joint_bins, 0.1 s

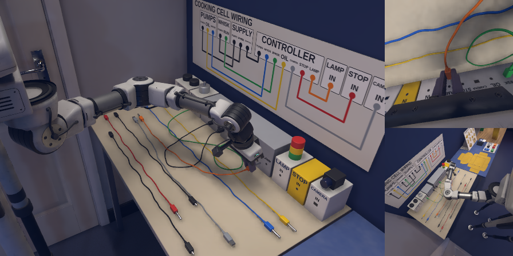R joints -28 83 86 101 -65 -89 -72, 791 -194 55, 34 0 -94, 0 100 0, 13. Torso joints 580. Base. Camera 237 -749 715, 43 71 -56, 86 -52 0

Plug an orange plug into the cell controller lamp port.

130 128 128 125 128 128 128 0 128 128 128 128
